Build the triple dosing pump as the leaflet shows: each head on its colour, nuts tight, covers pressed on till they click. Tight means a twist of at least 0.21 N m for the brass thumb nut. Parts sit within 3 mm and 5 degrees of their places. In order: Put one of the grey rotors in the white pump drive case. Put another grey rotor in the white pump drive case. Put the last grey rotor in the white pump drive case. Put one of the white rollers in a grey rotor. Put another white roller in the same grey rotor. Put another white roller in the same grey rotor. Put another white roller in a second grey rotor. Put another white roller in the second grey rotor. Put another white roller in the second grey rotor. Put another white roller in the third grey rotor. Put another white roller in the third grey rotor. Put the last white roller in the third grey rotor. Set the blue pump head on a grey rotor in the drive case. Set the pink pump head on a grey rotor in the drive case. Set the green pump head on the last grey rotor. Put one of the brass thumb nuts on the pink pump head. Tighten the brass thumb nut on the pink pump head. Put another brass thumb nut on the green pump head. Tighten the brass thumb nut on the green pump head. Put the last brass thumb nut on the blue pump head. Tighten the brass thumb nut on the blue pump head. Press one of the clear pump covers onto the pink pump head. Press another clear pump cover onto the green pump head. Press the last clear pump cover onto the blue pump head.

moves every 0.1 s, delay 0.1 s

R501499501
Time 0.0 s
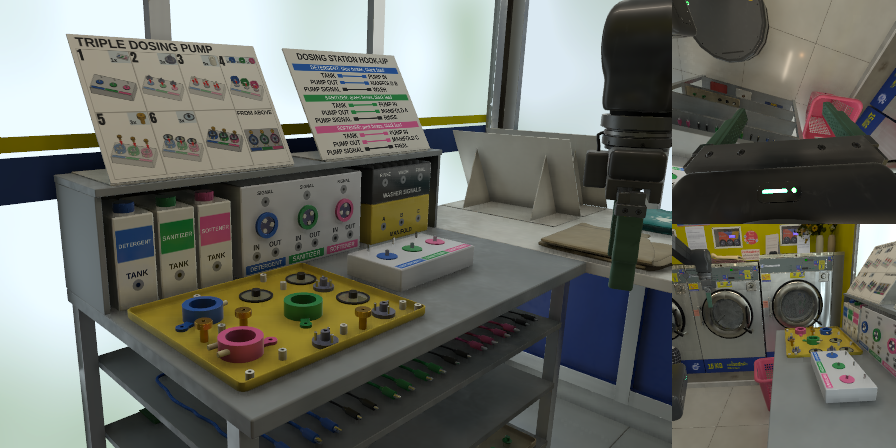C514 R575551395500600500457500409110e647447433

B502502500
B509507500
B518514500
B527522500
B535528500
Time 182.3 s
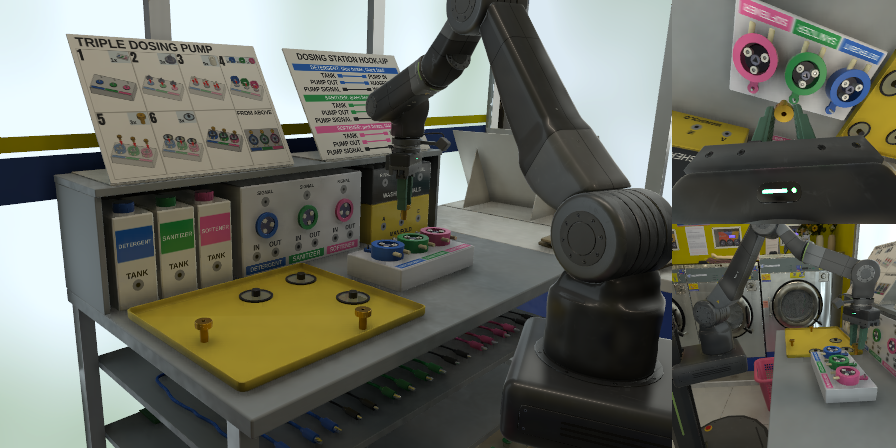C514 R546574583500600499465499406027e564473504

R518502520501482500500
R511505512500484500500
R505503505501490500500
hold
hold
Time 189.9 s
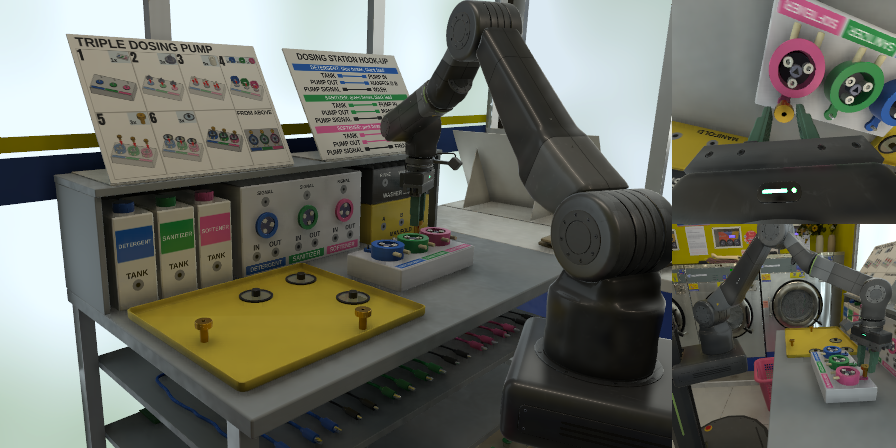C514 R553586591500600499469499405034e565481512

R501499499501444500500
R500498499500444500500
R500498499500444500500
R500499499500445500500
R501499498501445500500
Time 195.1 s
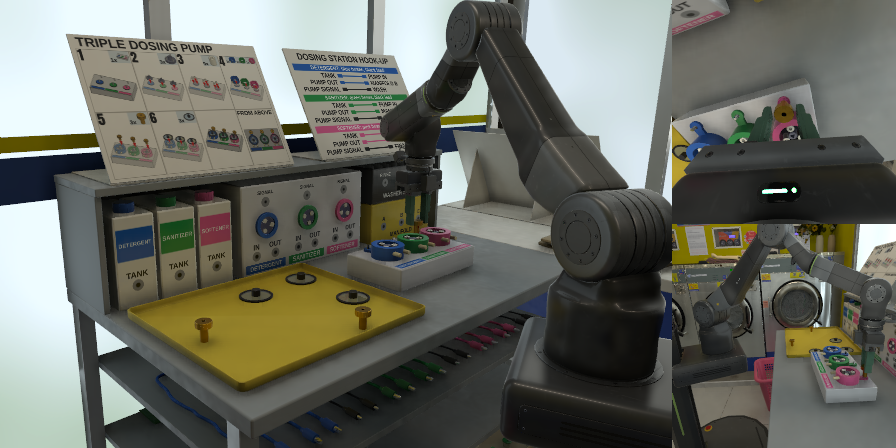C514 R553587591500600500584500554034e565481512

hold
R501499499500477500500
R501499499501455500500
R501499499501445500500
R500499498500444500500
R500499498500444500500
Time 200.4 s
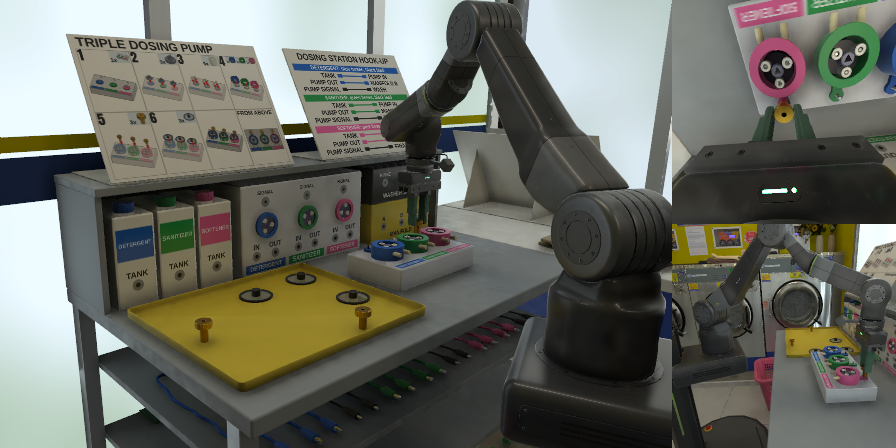C514 R553587591500600499417500443027e565481512

R500499500500555500500
R500499500501555500500
R500499500501556500500
R500499500500556500500
R500499500500556500500
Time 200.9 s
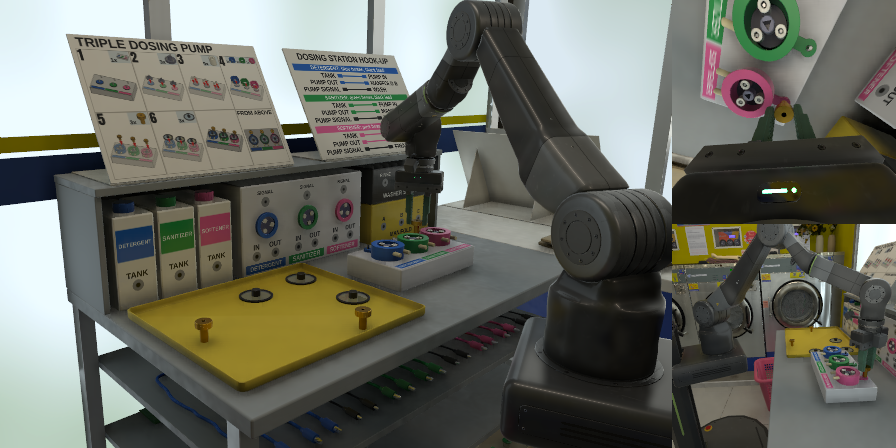C514 R553587591500600500414500551027e565481512

R501499500500556500500
R501499499500555500500
R501499499500555500500
R501499499500556500500
R501499499500556500500
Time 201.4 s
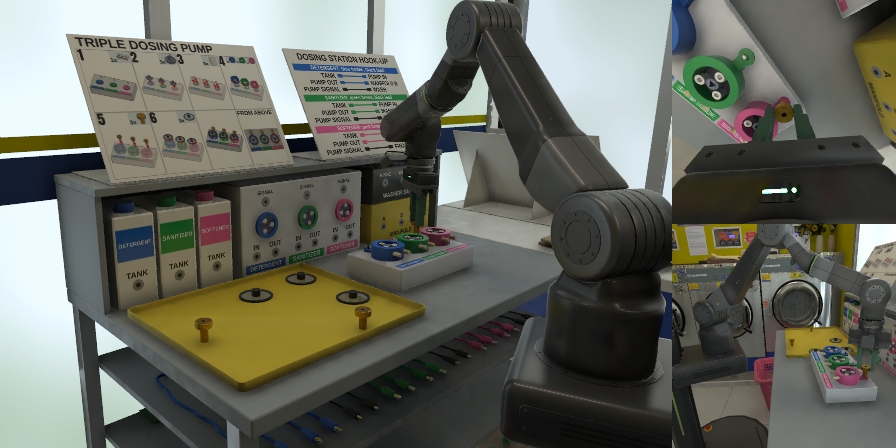C514 R553587591500600500488500599027e565480512

R501499499500556500500
R501499499500556500500
R501499499500552500514
R501499499500533500507
hold
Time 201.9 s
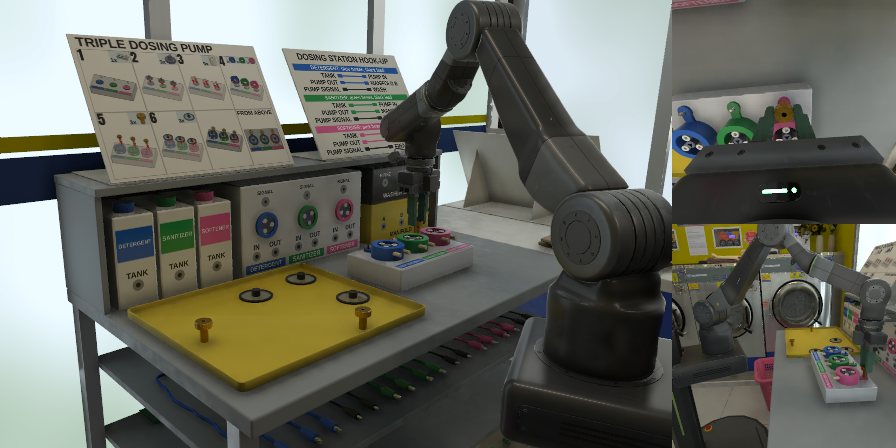C514 R553587591500600500578500563027e565481512

hold
hold
R500499498500500500500
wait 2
R500499499
R500499499500496500500
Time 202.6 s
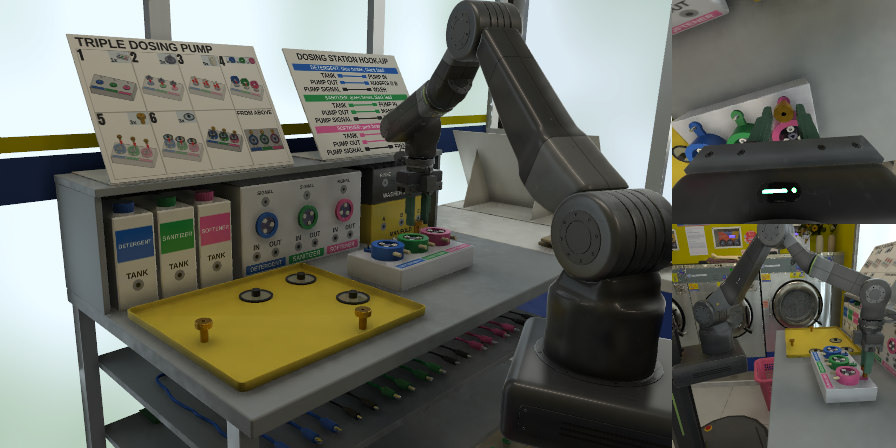C514 R553587591500600500584500554034e565481512

R500499499500477500500
R501499499500457500500
R501499499500447500500
R500499499500444500500
R500499499500444500500
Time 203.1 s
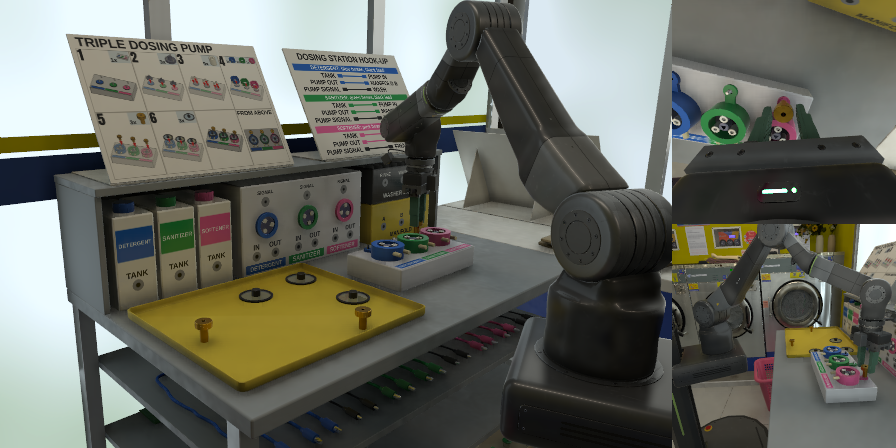C514 R553587591500600500526500596034e565481512

R500499498500444500500
R501499498500445500500
R501499499500445500500
R501499499500444500500
R500499499500444500500
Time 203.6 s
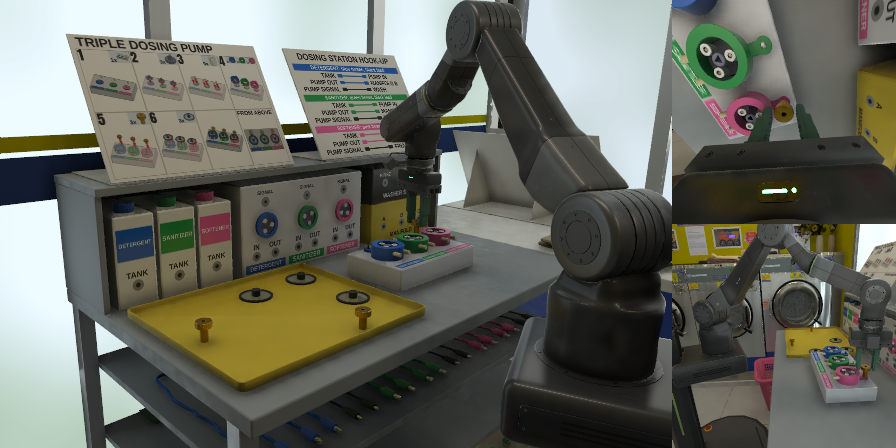C514 R553587591500600500431500572034e565481512

R500498499500445501500
R500498499500445500500
R501499499500444500500
R500499498500444500500
R501499499500444500500
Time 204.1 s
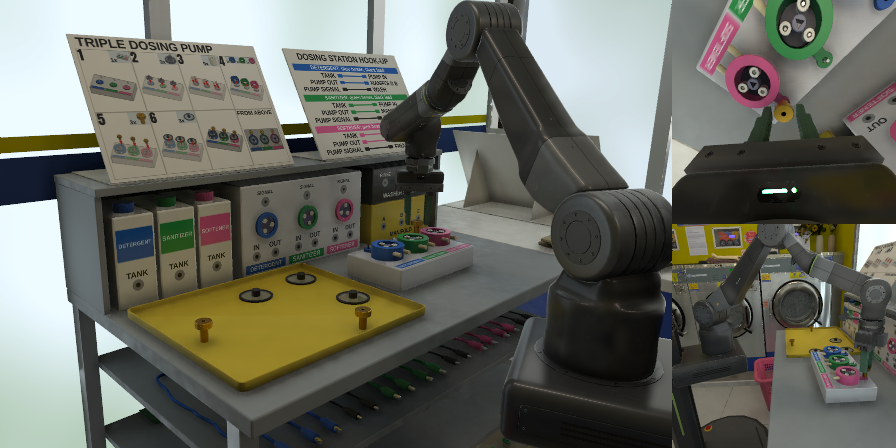C514 R553587591500600500401500488034e565481512

R500499499501444500500
R500499499500445500500
R500498498500445500500
R501499499500444500500
R501499499500444500500
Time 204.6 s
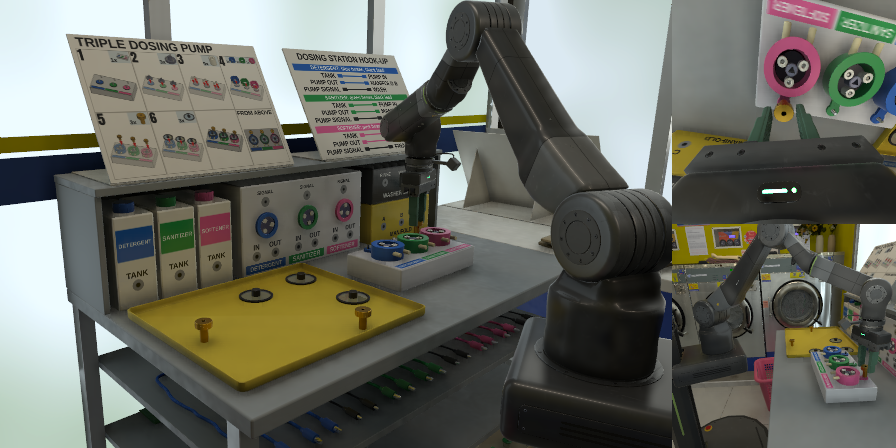C514 R553587591500600499459499409034e565481512

R501499499500445500500
R500499498501445500500
R500499498501444500500
R500498499500444500500
R501498499500444500500
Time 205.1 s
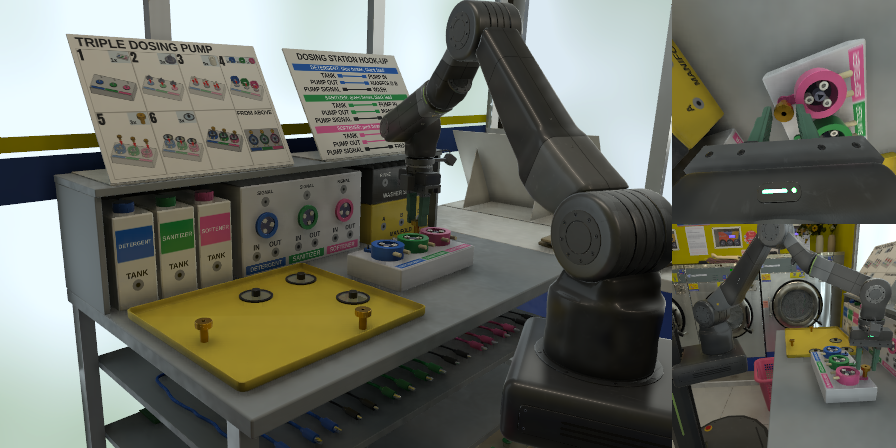C514 R553587591500600500565499424034e565481512

R501499499500445500500
R501499499500445500500
R500499499500448500500
R500499499500467500500
hold
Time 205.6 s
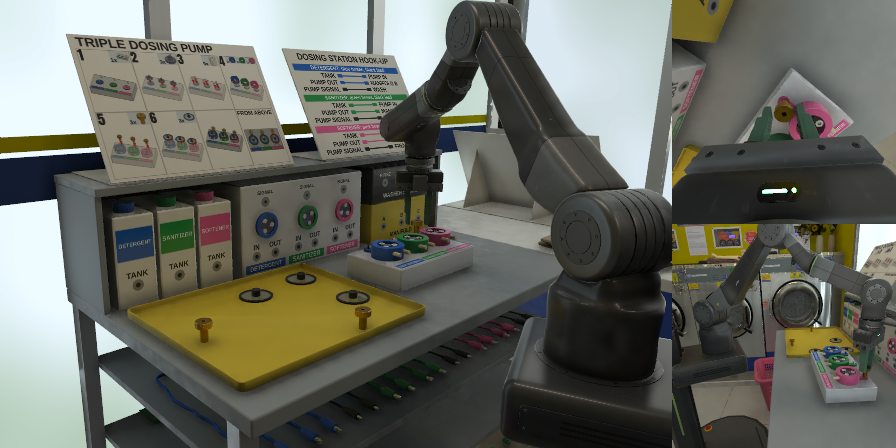C514 R553587591501600500600499503034e565481512

R501499499500498501500
R501499499501500501480
hold
R500499498500500500500
hold
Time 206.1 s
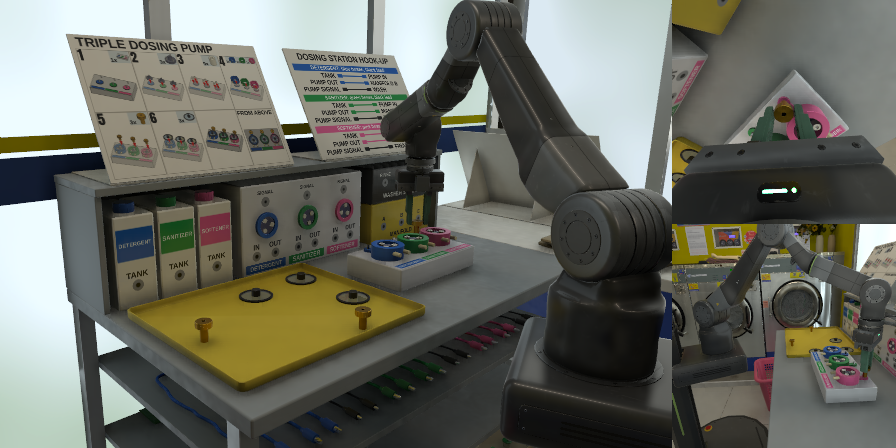C514 R553587591500600500600500505027e565480512

hold
hold
R500499498500523500500
R500499498500546500500
R500499498500555500500
R500499498500556500500
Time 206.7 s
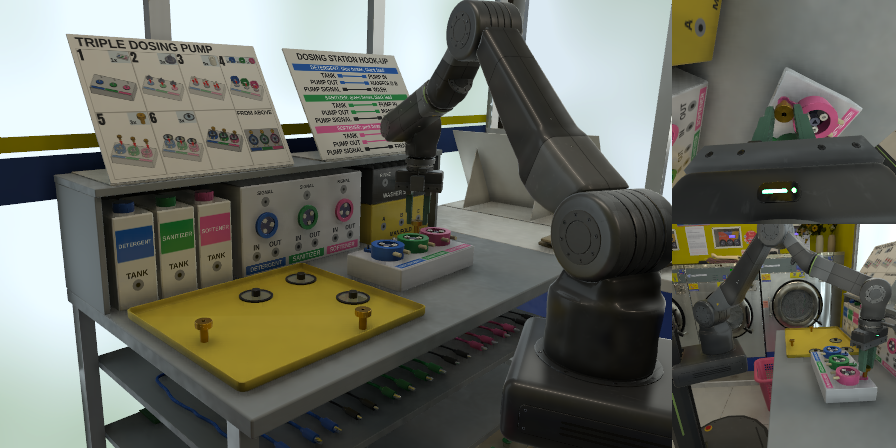C514 R553587591500600500589500454027e565480512

R500499498499556500500
R500499499499556500500
R500499499500556500500
R500499499500556500500
R500499499500556500500
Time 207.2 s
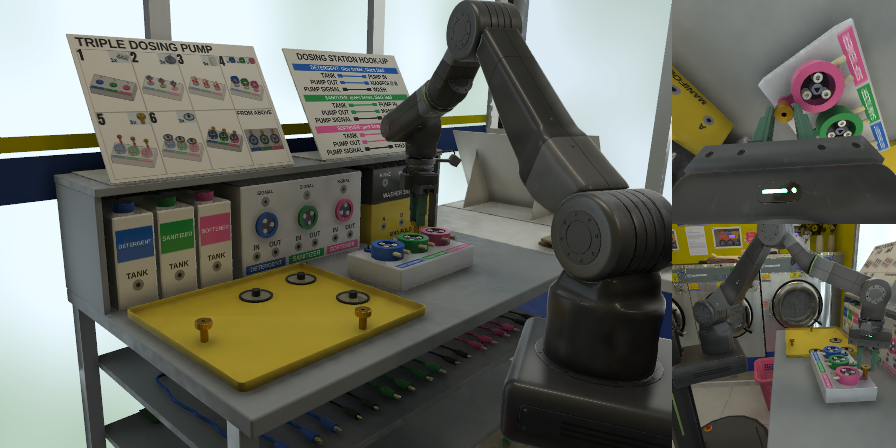C514 R553587591500600500506500400027e565481512

R500499499500556500500
R500499499500555500500
R500499499500555500500
R500499499500556501500
R500499499500556501500
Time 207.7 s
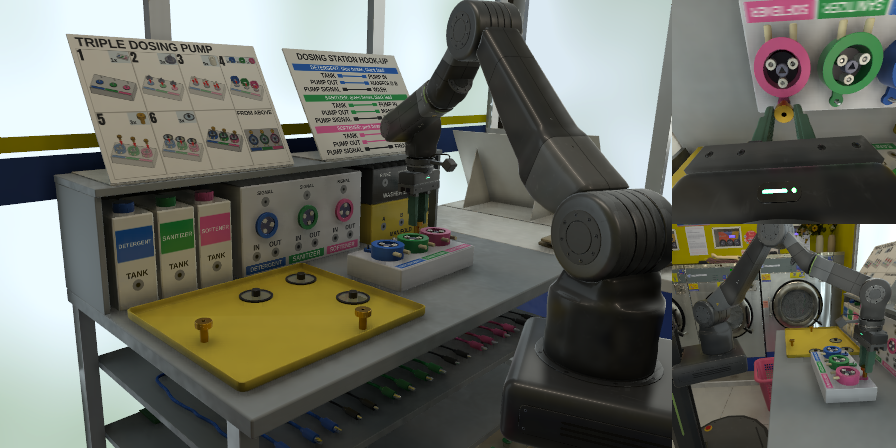C514 R553587591500600500418500443027e565480512

R500499500500556501500
R500499500500556501500
R500499500500556501500
R500499500500555501500
R500499500500555501500
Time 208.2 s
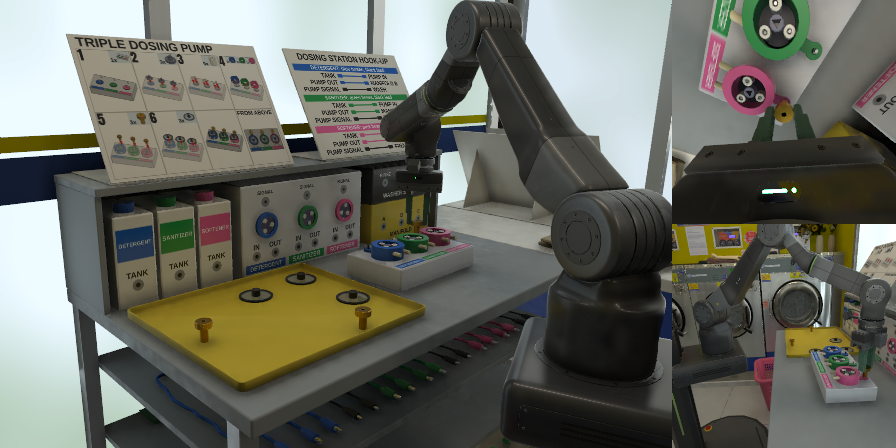C514 R553587591500600500405500532027e565481512

R500499500501556500500
R501499500501556500500
R501499500501556500500
R501499499500556500500
R501499499500556500500
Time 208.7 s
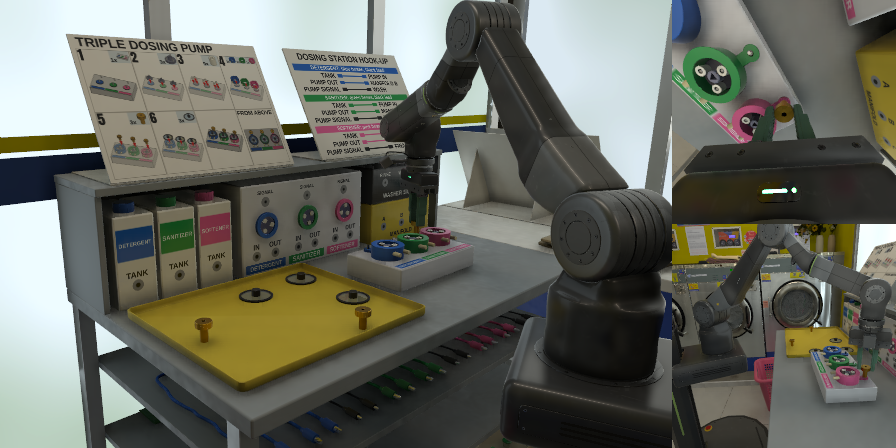C514 R553587591500600500478500598027e565481512

R501499499501555500500
R501499499501555500500
R501499499500556500500
R501499499500552500515
R501499499500533500507
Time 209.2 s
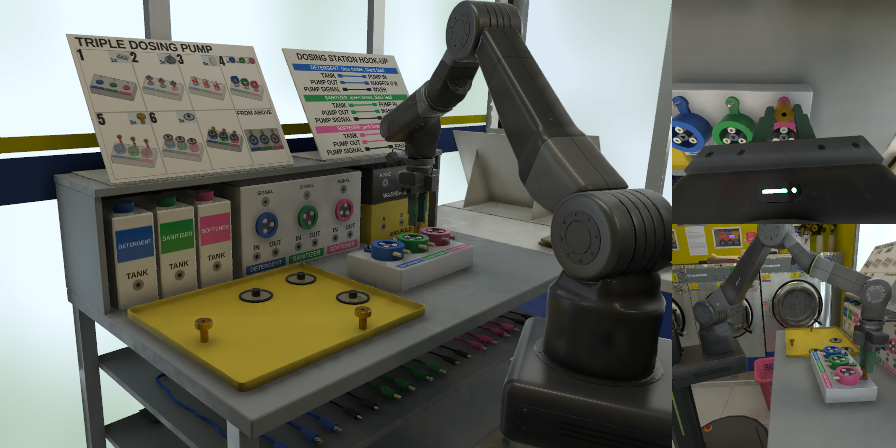C514 R553587591500600500572500569027e565481512

hold
R501499499500502500500
hold
hold
hold
hold
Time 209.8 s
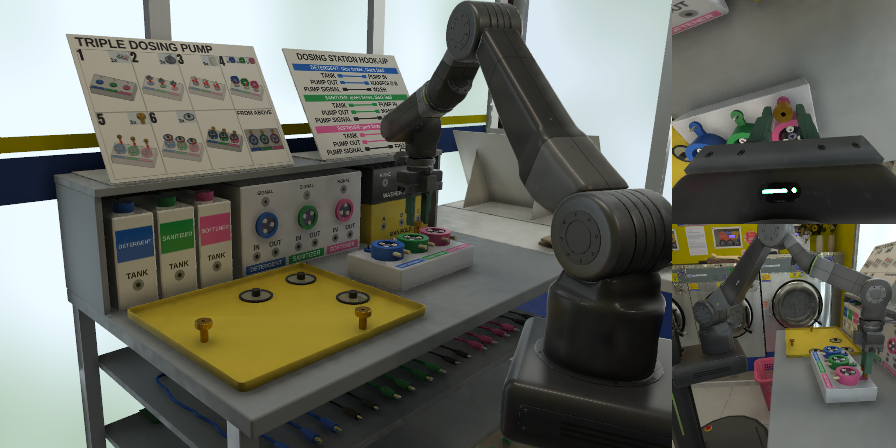C514 R553587591500600500584500554034e565481512

R500499498501477500500
R500499498501454500500
R500499499500445500500
R500499499500445500500
R501499499500445500500
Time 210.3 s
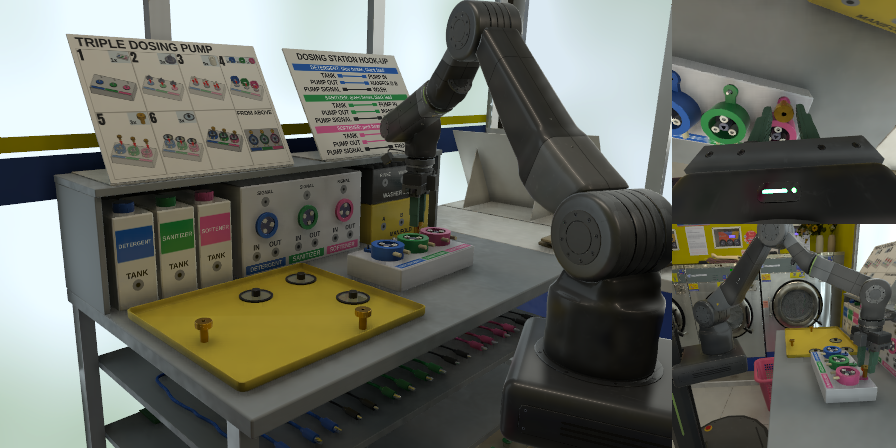C514 R553587591500600500536500593034e565481512

R501499498500444500500
R501499499500444500500
R500499499500444500500
R500499499500445500500
R500499498500445500500
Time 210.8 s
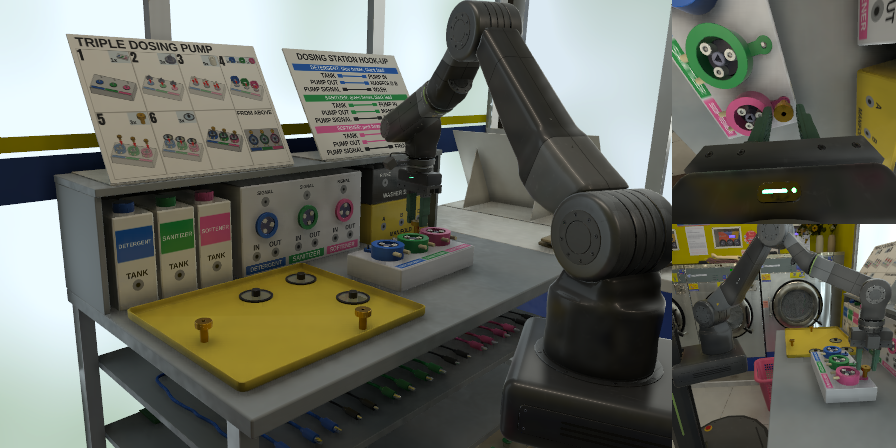C514 R553587591500600500439500579034e565481512

R500499499500444500500
R501499499500444500500
R501499499500444500500
R501499498500445500500
R500499499500445500500
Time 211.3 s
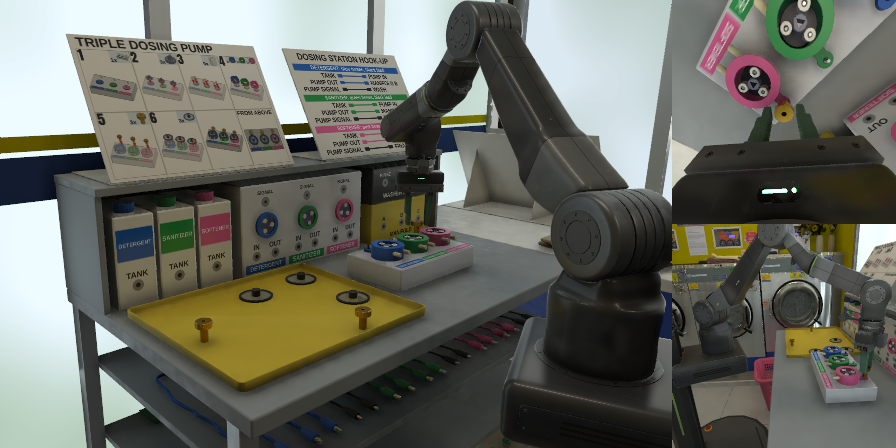C514 R553587591500600500402500478034e565481512

R500499499500444500500
R500499499500444500500
R500499499501445500500
R501499499501445500500
R501498498500444500500
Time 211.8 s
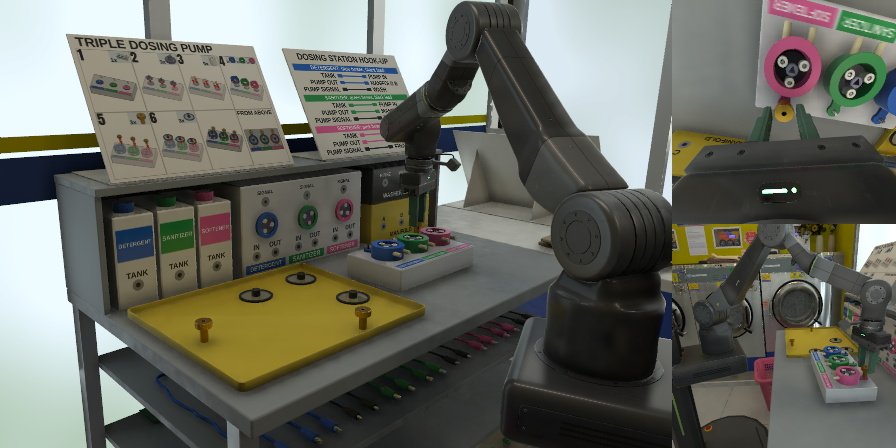C514 R553587591500600500458500409034e565481512

R501498498500444500500
R500499499500444500500
R500499499500445500500
R500499499500445500500
R501499499500444500500
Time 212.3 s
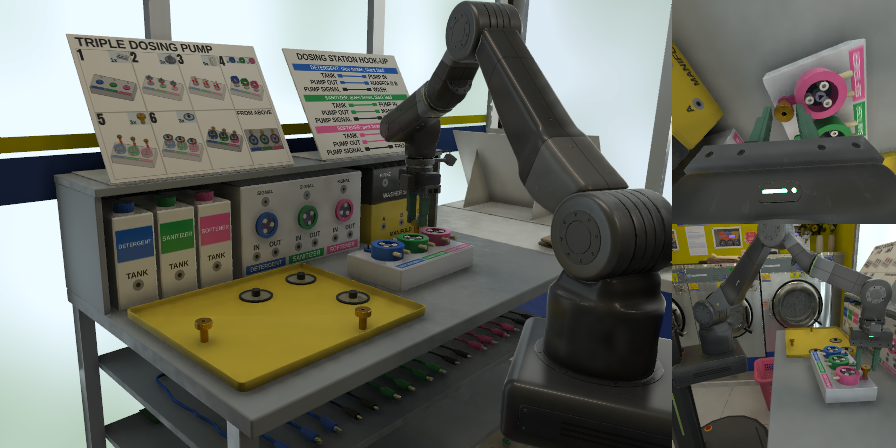C514 R553587591500600499565499424034e565481512

R501499499500444500500
R500499499500445500500
R500499499501448500500
R500499499501467501500
R501499498500488501500
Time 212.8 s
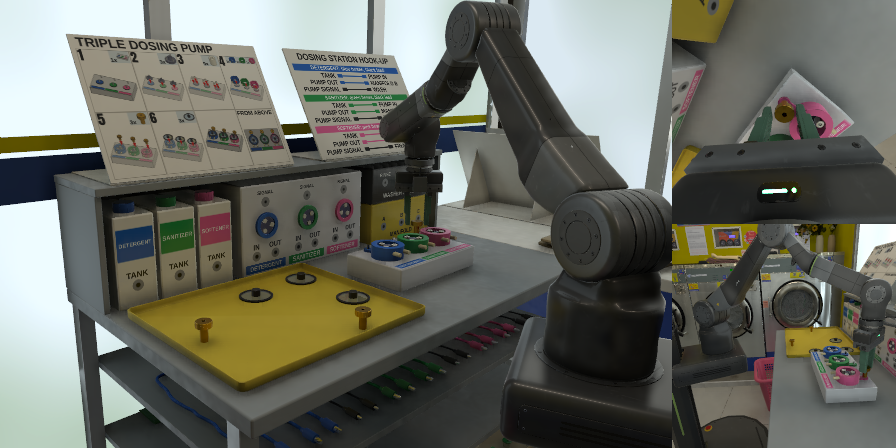C514 R553587591500600500600500503034e565481512

hold
R501499499500500500485
hold
hold
hold
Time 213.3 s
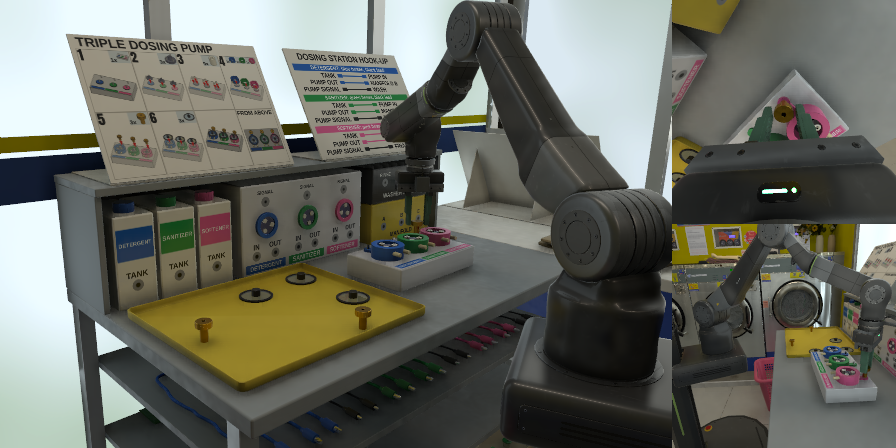C514 R553587591500600500600500505027e565481512

hold
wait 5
R500499499500523500500
R500499499500546500500
R500499498500555500500
R500499499500555500500
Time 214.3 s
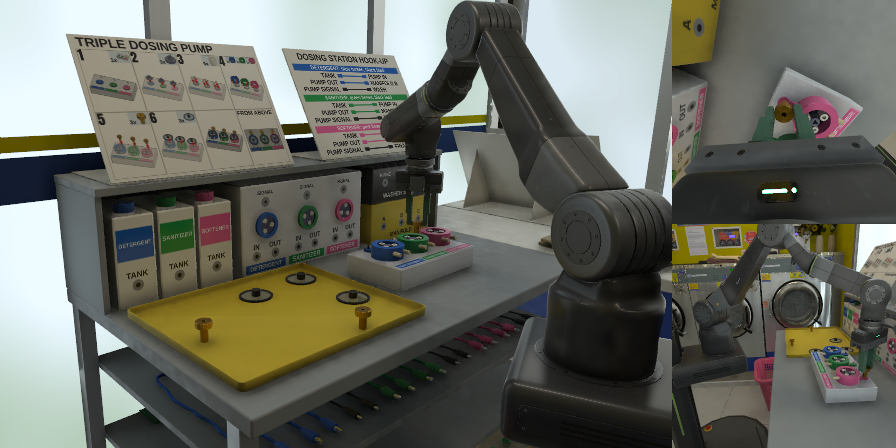C514 R553587591500600500588500453027e565481512

R500499499500555500500
R500499499500555500500
R500499499500555500500
R500499499500555500500
R500499499500555500500
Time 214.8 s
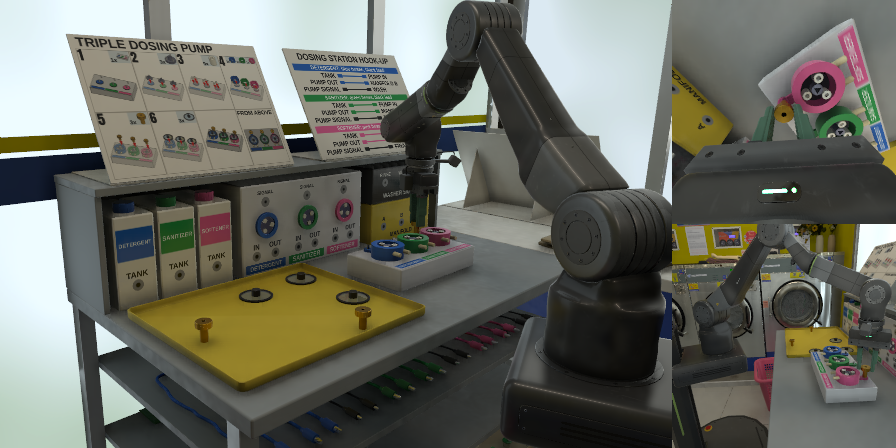C514 R553587591500600500517500401027e565481512

R500499499500555500500
R500499499500556500500
R500499499500556500500
R500499499500555501500
R500498499500555501500
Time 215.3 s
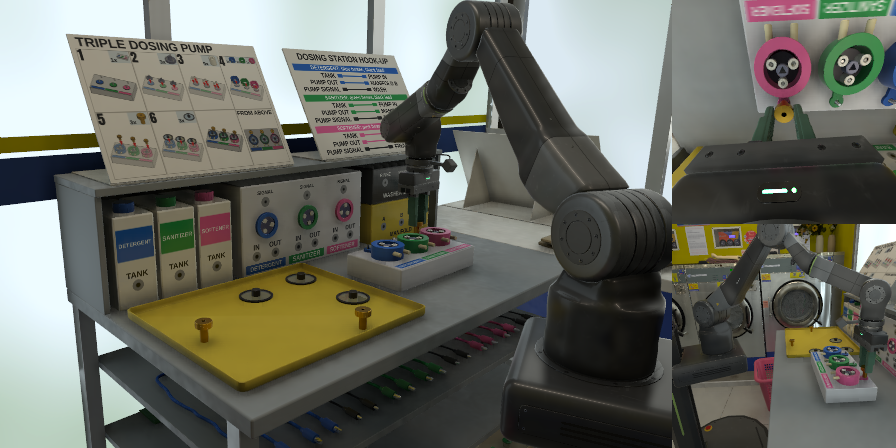C514 R553587591500600500425500434027e565481512

R500498499500555501500
R500498499500555501500
R500498500500556501500
R500498500500556501500
R500498500500555501500
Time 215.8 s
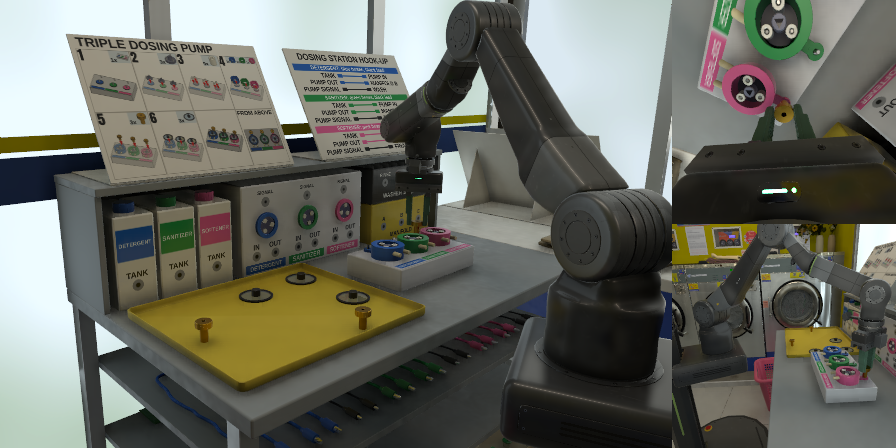C514 R553587591500600500405500530027e565481512

R500498500500555500500
R500498500501556500500
R501498499501556500500
R501498499500556500500
R500498499500552500500
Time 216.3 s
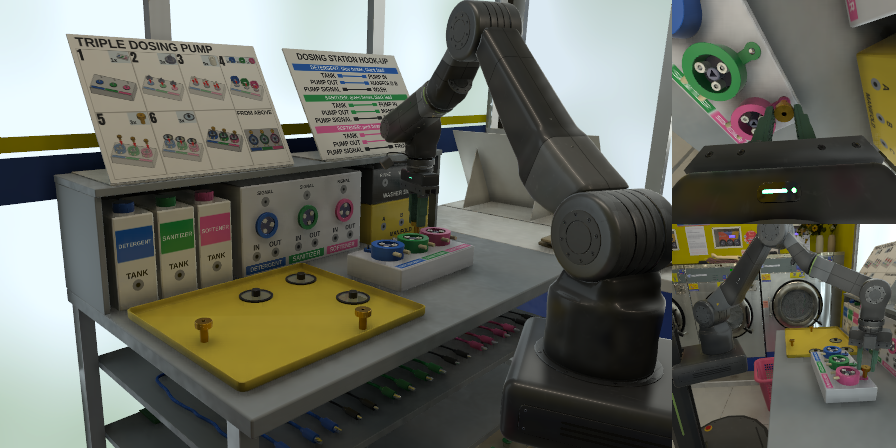C514 R553587591500600500475500597027e565481512

R500499499501533500500
R500499499501514500500
hold
hold
R501499499500500501515
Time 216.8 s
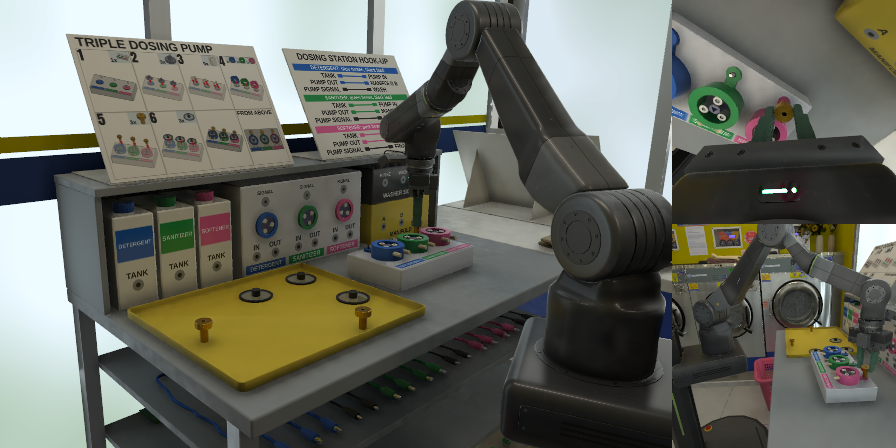C514 R553587591501600500514500599027e565481512

R501499499500500501509
hold
hold
hold
hold
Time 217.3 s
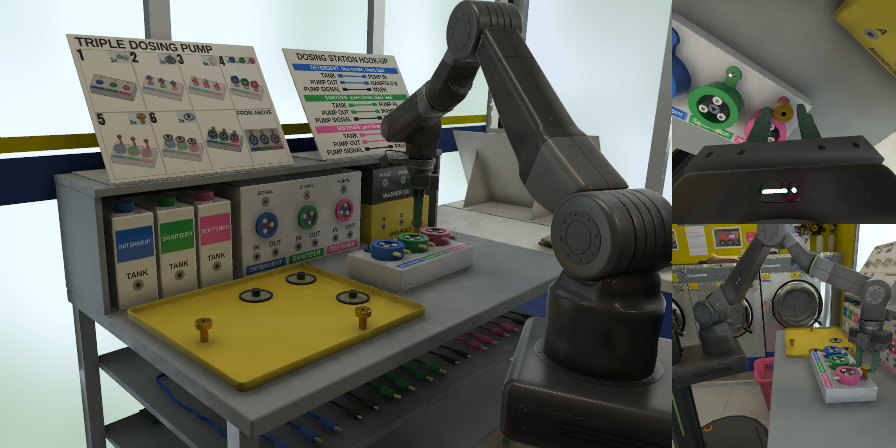C514 R553587591500600500514500599036e565481512

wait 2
R500490498
R498481497
R493480490500496500500
R486487481500492500505
R476495470500488500500
R468501462500487500500
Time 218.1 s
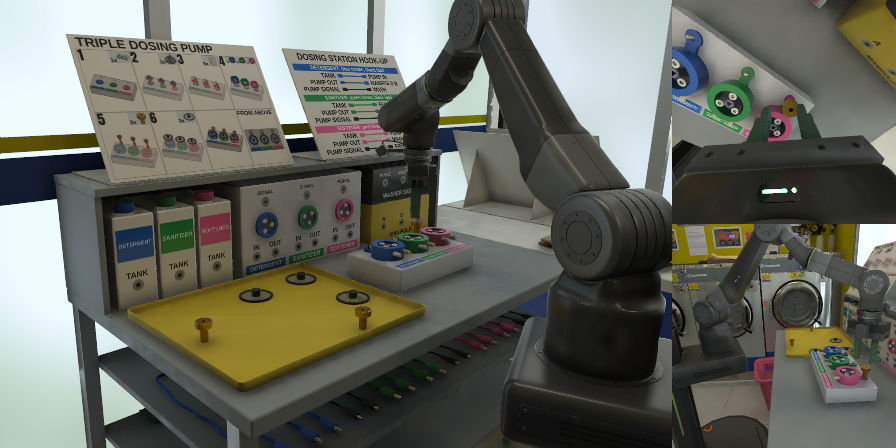C514 R550581587500600500509500600036e564476507

R465504458500486500500
R465504457500486500500
R465504456500486500500
R464504456500487500500
R464505456500487500500
